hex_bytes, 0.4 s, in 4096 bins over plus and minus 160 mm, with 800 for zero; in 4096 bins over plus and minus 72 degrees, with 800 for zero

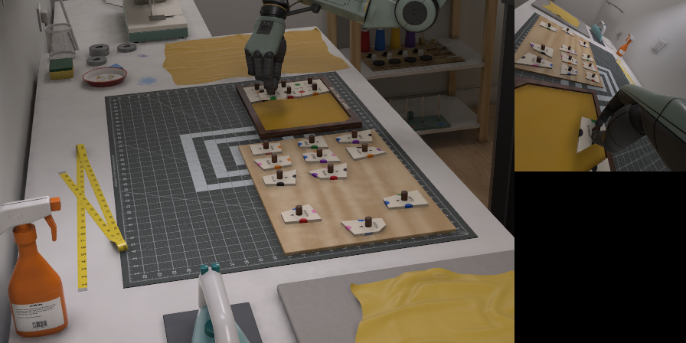R 2 723 1970, 0 100 -1, -42 -1 -91, 0, tips 20 43 148, 22 69 149, 8 54 76, -13 51 67. Base. Camera 795, -2 44 90, 100 5 0

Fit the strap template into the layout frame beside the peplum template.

6CF70F907800800800FFF80080080080080080080080080080080C801800800800
